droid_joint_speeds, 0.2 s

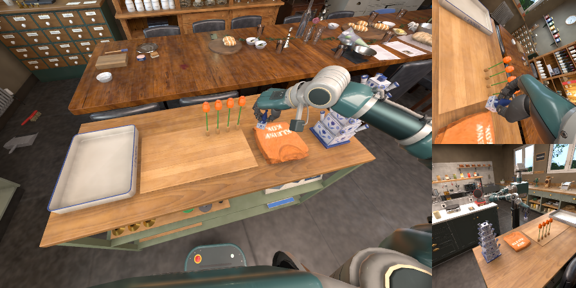R joints 71 73 -67 119 79 -55 -14, 514 -210 247, 27 -13 -95, 56 82 4, 11, tips 16 33 124, 23 58 125, 6 60 125, -10 43 56, -22 42 51. Torso joints 769. Base. Camera 126 -10 641, 59 -4 -81, -7 -100 0

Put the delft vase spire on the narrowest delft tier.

[0.09, 0.27, 0.18, -0.29, 0.26, -0.16, -0.17, 1.00, 0.000, 0.000, 0.000, 0.000, 0.000, 0.000, 0.000, 0.000, 0.000, 0.000, 0.000, 0.000, 0.000, 0.000, 0.000, 0.000, 0.000, 0.000, 0.00]
